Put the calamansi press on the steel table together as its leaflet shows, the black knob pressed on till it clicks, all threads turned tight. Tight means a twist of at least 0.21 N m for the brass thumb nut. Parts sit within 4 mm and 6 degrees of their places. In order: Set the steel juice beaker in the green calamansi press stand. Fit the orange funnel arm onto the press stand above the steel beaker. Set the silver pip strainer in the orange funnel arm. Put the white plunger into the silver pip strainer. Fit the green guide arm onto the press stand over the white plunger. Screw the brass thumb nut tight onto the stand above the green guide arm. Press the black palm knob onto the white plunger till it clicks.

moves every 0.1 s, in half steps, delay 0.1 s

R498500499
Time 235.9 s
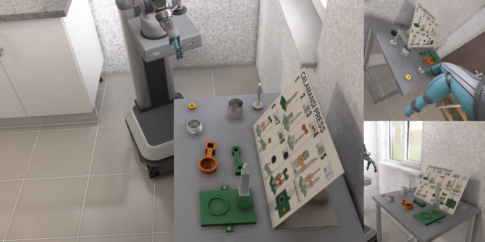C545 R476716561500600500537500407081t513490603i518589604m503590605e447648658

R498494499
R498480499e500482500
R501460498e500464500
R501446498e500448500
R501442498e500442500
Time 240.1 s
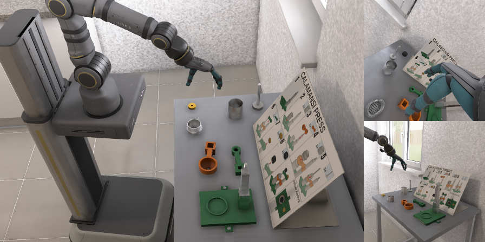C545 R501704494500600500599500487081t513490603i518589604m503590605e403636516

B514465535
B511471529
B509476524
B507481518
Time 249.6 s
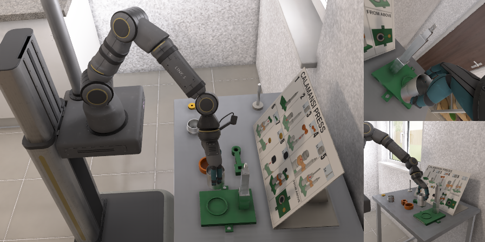C545 R505737426500600501502501400048t513507604i518567605m503567605e452648495

R500548469
hold
hold
hold
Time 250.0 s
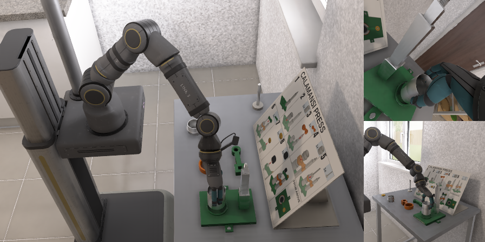C545 R505746418500600500501500400048t513507604i518567605m503567605e459654491

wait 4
R502500501
hold
hold
R502502501
R503506500499500502500
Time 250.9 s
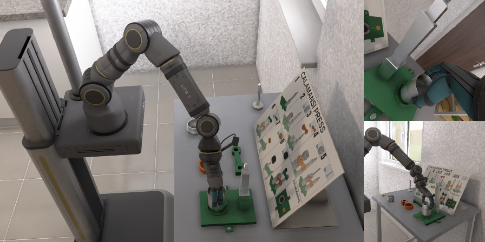C545 R506746418500600500501500400048t513507604i518567605m503567605e459654491

R503510500
R503512500
R501514498
R500514500
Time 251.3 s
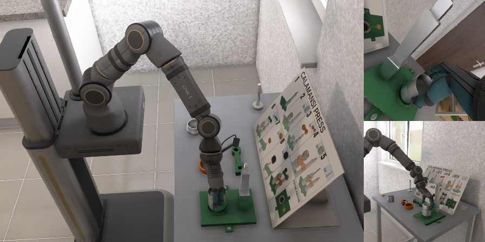C545 R506748418499600499501499400048t513507604i518567605m503567605e460655491

R500514500
R500514500
R500512500
hold
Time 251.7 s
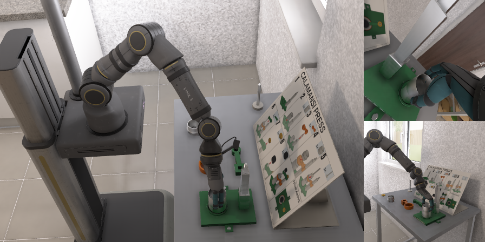C545 R506750418499600499501499400048t513507604i518567605m503567605e461656491

hold
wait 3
R500500500500502500500t500506500i499496500m500498500
Rt499500500i500499500m500499500
Rt500499500i500501500m500501500
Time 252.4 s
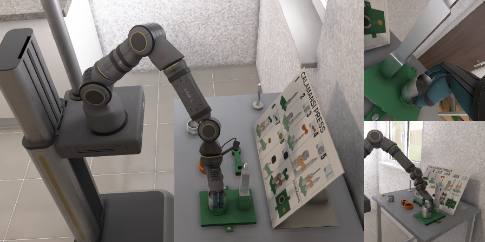C545 R506751418500600499501499400049t513506604i518568605m503567605e462657491

R500494500t500499500i500502500m500502500
R500470500t500498500i500502500m500503500
R500436500500498500500t500497500i500503500m500503500
R504390501500492500500t500492500i500509500m500510500
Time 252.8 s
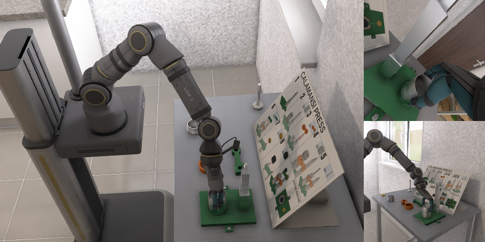C545 R506749418499600499500499400053t513504604i518570605m503570605e461656491

R509354505501484498500t500494500i500509500m500510500
R518328516500472497500t500497500
R528320526501462496500
R545326549502446494500t500501500
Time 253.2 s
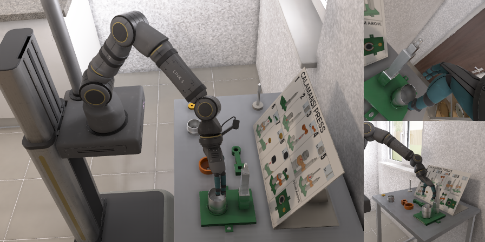C545 R508727419501600499510499400069t513498604i518579605m503579606e451647492

R558342571504434493500
R562386606505420491500
R557436633506410490500
R535496643506406490500
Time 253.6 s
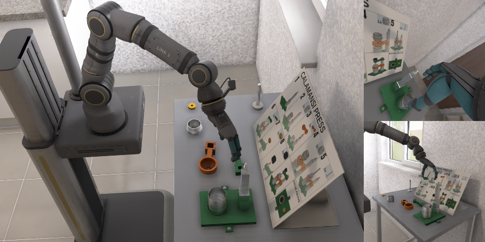C545 R516704431504600502544500410068t513499604i518579605m503580605e436640492

R510540635508410491500
R487566613507422492500
R474574591508434494500
R467574569507446495500
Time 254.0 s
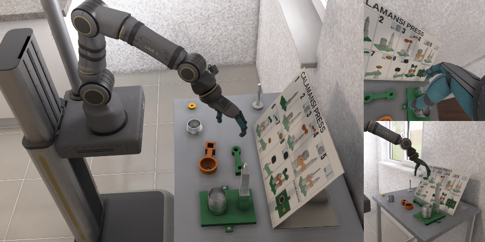C545 R518709452506599508580500440068t513499604i518579605m503580605e426637493

R465574557505456497500
R464572545505462497500
R465572538504468498500
R466572534504472498500
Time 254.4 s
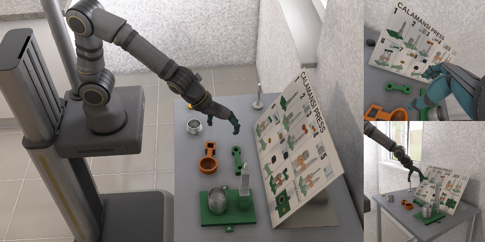C545 R512720461506599513592499462068t513499604i518579605m503580605e423637493

R467574529503476500500
R468574525503478500500
R470576522503480500500
R473580519503484500500
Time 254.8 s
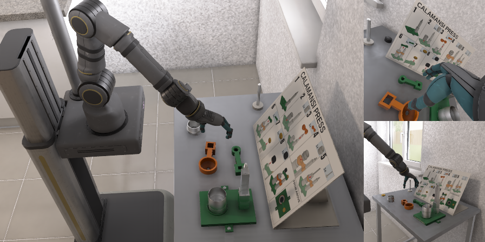C545 R507731466505599515597499474068t513499604i518579605m503580605e424637492

R477586515502486501500
R482586511502488501500
R489580506500490500500
R495556503
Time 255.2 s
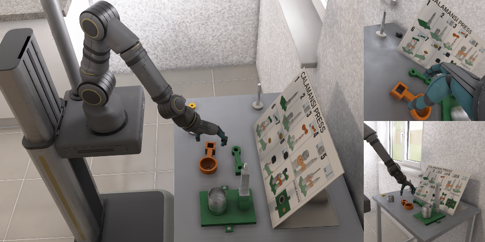C545 R503745469503599517598500482068t513499604i518579605m503580605e432639490

hold
R500512500500498500500
hold
hold
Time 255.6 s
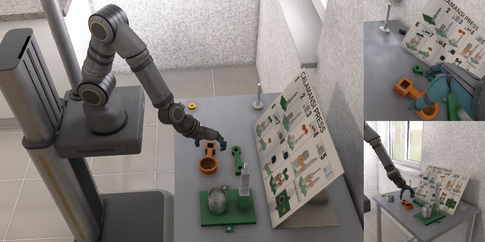C545 R503750469503599517599500484068t513499604i518579605m503580605e438641489

hold
R500516497
R500532497
R500544497
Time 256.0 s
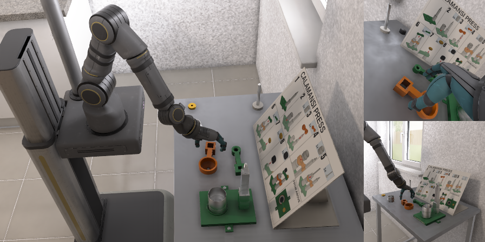C545 R503751469503599517599500484068t513499604i518579605m503580605e438641489

R501546498
R500540500
R500530500
hold
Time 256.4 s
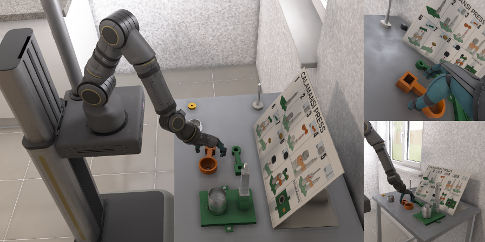C545 R503758469502599517599500484068t513499604i518579605m503580605e445644487

R500508500
hold
hold
hold
Rt502513500i500488500m500488500
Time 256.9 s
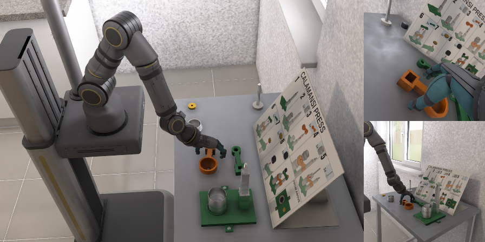C545 R503760469503599517599500484068t513499604i518579605m503580605e447645487

Rt503526500i501486501m500488501
Rt502522501i502492502m499491502
Rt502518500i501493502m499491502
Rt501512500i500492501m500490501
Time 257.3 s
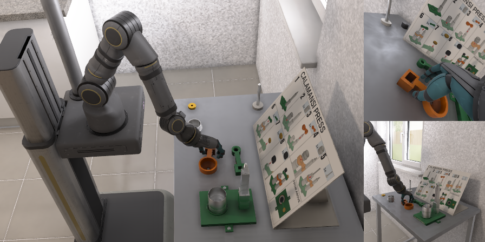C545 R503760469503599517599500484035t515521605i519568607m503569607e447645487

Ri499489500m500489500
Rt501508499i499488499m501488499
Rt500509497i499488498m501488497
Rt499505498i499488498
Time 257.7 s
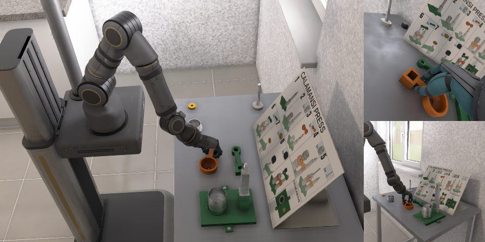C545 R503760469503599517599500484013t516530605i519556607m503555607e447645487

Rt498503498i499487496m500487495
Rt497504498i499486496m500487495
Rt497508497i499486495m501487495
Rt497514496m501488495
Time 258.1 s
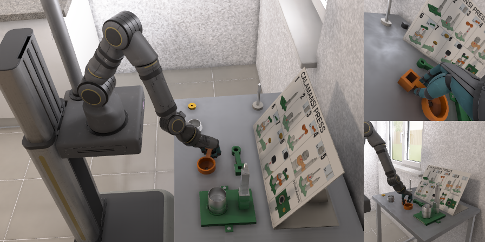C545 R503760469503599517599500484012t515524605i518548606m503547605e447645487

Rt498521494m501490495
R501496498t498524492m500492495
R500476497
R498450496500502500500
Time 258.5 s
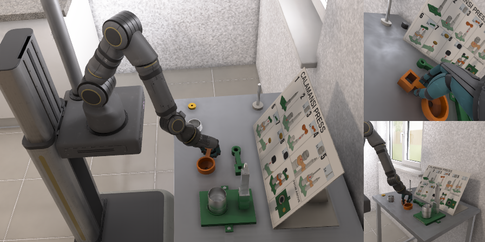C545 R503759469502599517599500484011t514524606i518547606m503547605e447645487

R489420485501506498500
R481398473500510500500
R473390461500514500500
R473392455500518500500
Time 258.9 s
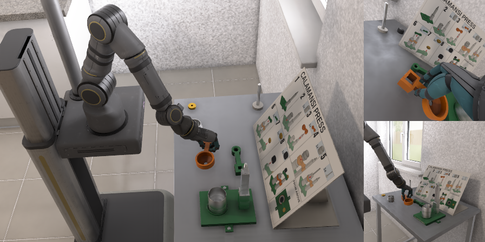C545 R501747467503598517598500481011t513524605i518548606m502548605e437641488

R474398454500522500500
R478404452500524500500
R481408452499528502500
R482412453499530502500
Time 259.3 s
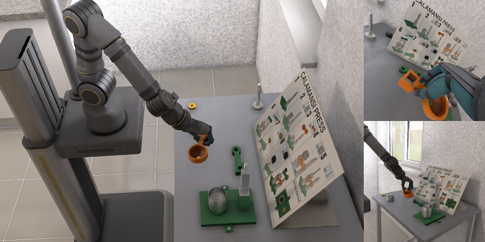C545 R497731460506598517596500470011t513524605i518548606m502548605e421637492

R485412453500536503500
R487410454502540501500
R491406450502546501500
R492402448500550500500
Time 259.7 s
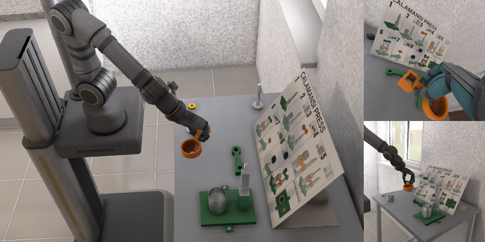C545 R495718453508598516588500453011t513524605i518548606m502548605e411636495

R496396444500558500500
R500390439502564501500
R506380434502570501500
R514372428502574501500
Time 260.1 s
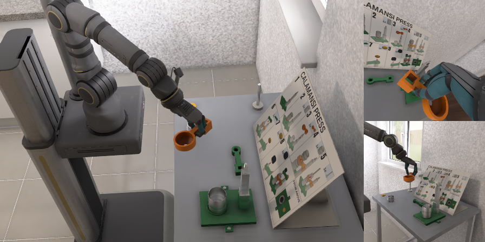C545 R494702444512598513570501429011t512524605i518548606m502548605e408636500

R527368423500574500500
R542368417500572500500
R560380415500564500500
R576404415500554500500
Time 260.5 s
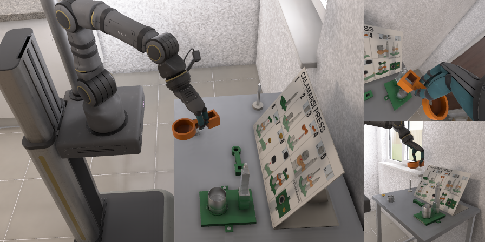C545 R498681432516598509538502408011t512524605i518548606m502548605e414636498

R586456424500542500500
R589512437498534499500
R576572455498526499500
R560612470498518499500
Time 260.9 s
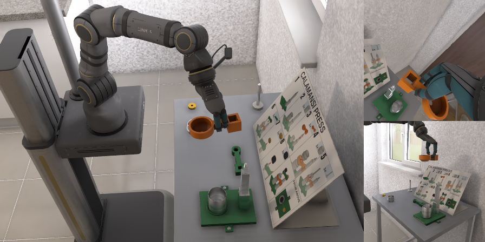C545 R511675420517598505515503401011t512524605i518548606m502548605e429639485

R537628484498512499500
R522624493
R510604498
R503586500
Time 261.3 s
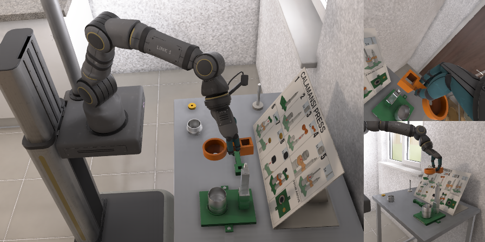C545 R517694417517598504508502400011t512524605i518548606m502548605e436642481

R502572501
R502564501
R502558501
R500550500
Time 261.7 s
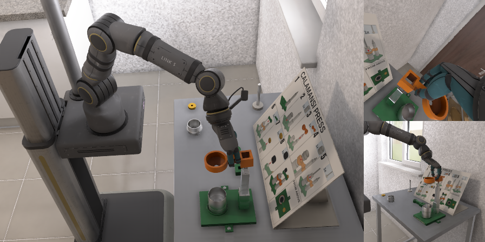C545 R518705417518598503508502400011t512524605i518548606m502548605e438643480

R500534500
R500516500
hold
hold
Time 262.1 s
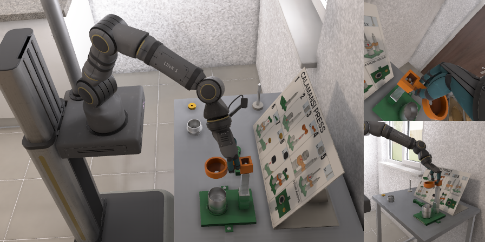C545 R518711417518598503508502400011t512524605i518548606m502548605e439643479

hold
R500498500502500501500
R503502500507506504500
R503506500512512508500
R503512500512512508500
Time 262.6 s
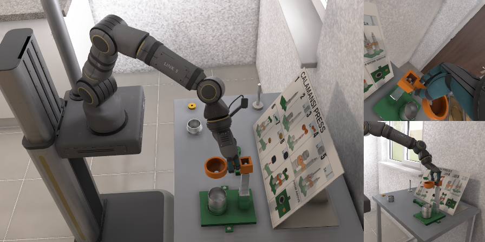C545 R518711417517598505507504400011t512524605i518548606m502548605e439644479

R503514500
R502514501
R500514500
R500514500
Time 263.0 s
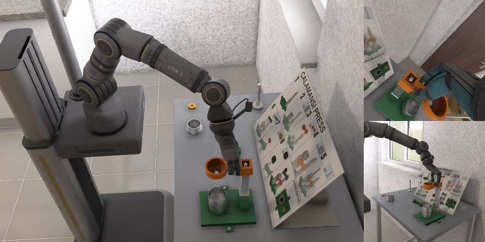C545 R518713417514599508502508400011t512524605i518548606m502548605e442645477

R500514500
hold
R500506500
hold
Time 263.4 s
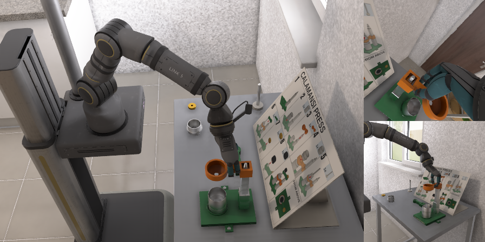C545 R518715417514599508502508400011t512524605i518548606m502548605e442646477

hold
hold
R500508500
R500520500
R500536500
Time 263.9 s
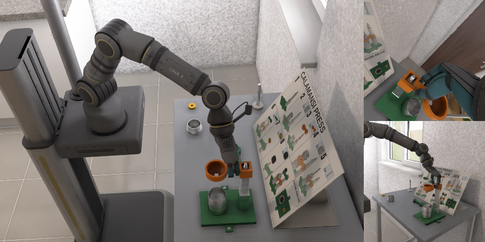C545 R518716417514599508502508400011t512524605i518548606m502548605e443646477

R502550501
R500560500e513512485
R500564500
R500564500
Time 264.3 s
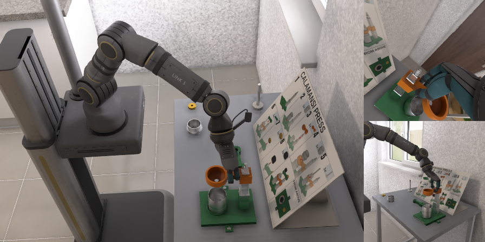C545 R518724417514599508502508400011t512525605i518548606m502548605e444647476

R502562501
R502554501
R500546500
R500534500
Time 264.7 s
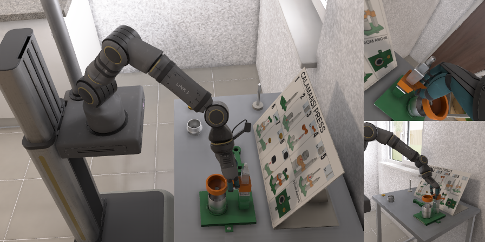C545 R518733417514599508502508400011t512525605i518548606m502548605e447649474

R500524500
hold
R500506500
hold
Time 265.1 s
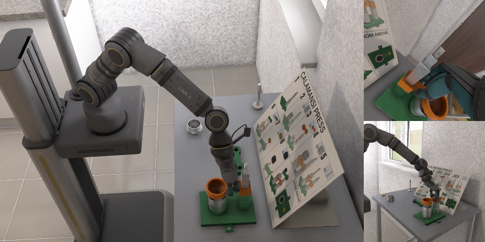C545 R518737417514599508502508400011t512525605i518548606m502548605e449651474

hold
R500500500
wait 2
R500500500500502500500t499504499i500495498m501500500
Rt499500500i500499500m500499500
R502498501t500499500i500501500m500501500
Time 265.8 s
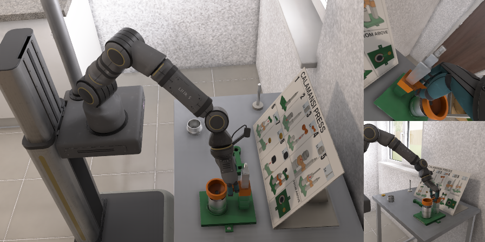C545 R518738417514599508502508400012t512524605i518548606m502548605e449651474

R502494501t500499500i500502500
R502470501500498500500t500499500i500502500m500502500
R497444503t500498500i500503500m500503500
R480424514t500494499i500510499m500509499
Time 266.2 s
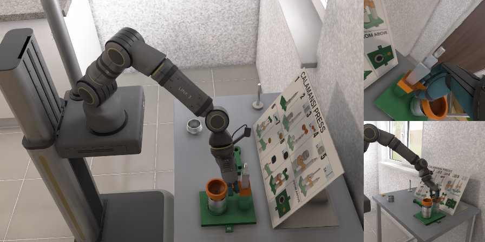C545 R518737417515599508502508400016t512522606i518550606m502550606e449650474

R457422532500500503500t501490499i499515499m500513499
R424442564t501487499i499517500m501514500
R398470594499500504500t500485499i500517500m501516500
R387502622498500506500t500490500i500511500m501512500
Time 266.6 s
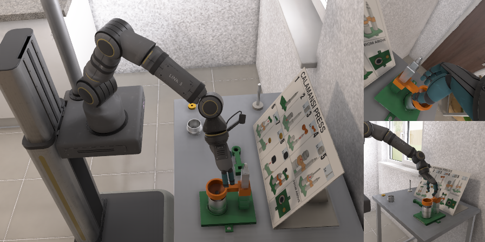C545 R513726421514599508502508400038t513513605i518564605m503563605e441644479

R390524640495500509500t500495500
R402540653495500512500
R417548661494500513500
R435554668494500513500m500501500
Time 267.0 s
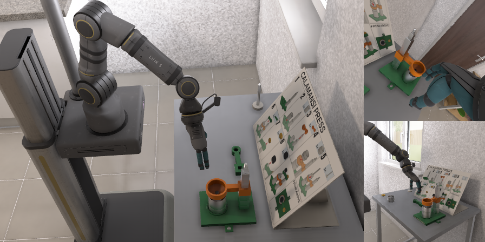C545 R496727442511599506502506400059t513503605i518575605m503574605e427637491

R452558672494500513500
R471560675495500512500
R488562677495500512500
R505564673
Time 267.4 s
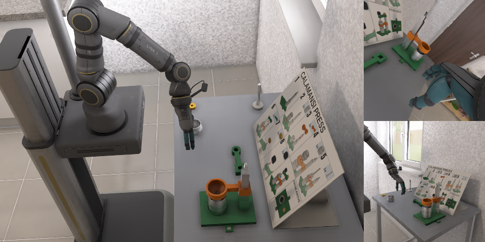C545 R487736468505600502502502400059t513503605i518575605m503575605e423637496

R518562666498500506500
R523556639499500504500e604536508
R525546606e590536509
R517532562
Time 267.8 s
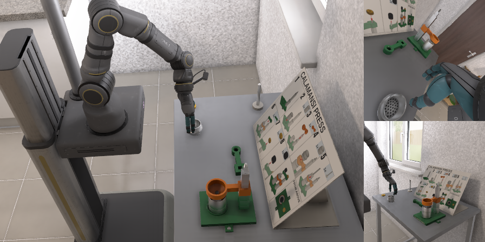C545 R488745493501600499502499400059t513503605i518575605m503575605e437640498

hold
R504506511
hold
hold
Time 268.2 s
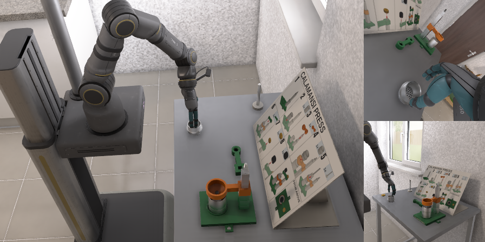C545 R490749501501600500502500400059t513503605i518575605m503575605e444643499

hold
R501516498
R501530498
R501542498
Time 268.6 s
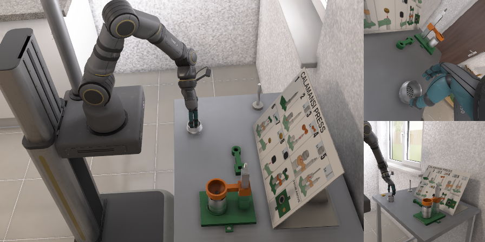C545 R490750502501600500502500400059t513503605i518575605m503575605e444643499

R501542498
R500536500
R500526500502502501500
R500516500
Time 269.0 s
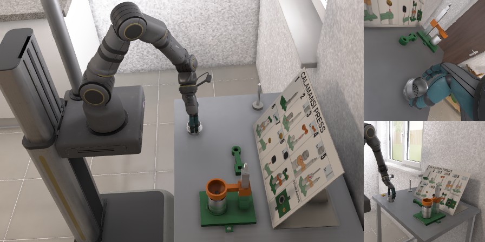C545 R490756502500600500502500400059t513503605i518575605m503575605e449646499

hold
R501502498500500500500
R501500498
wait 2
Rt500505500i500495500m500495500
hold
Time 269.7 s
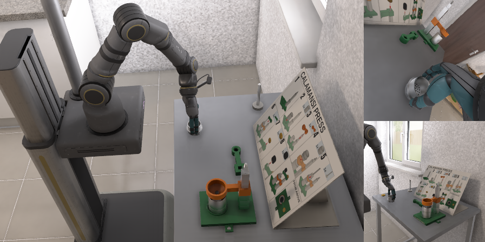C545 R490758502500600500501500400059t513503605i518575605m503575605e451647499

Rt500505500i500495500m500495500
Rt500504500i500495500m500495500
Rt500504500i500495500m500495500
Rt500504500i500495500m500495500
